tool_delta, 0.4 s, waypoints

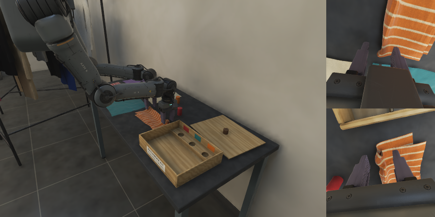R 28 601 956, 0 100 0, -84 0 -55, 47. L -78 610 1136, 0 100 0, -83 0 -55, 47. Base. Camera 1402, 0 48 88, 100 -1 0

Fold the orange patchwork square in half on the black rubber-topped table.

R500500508 L499500510500500500500 B500500500
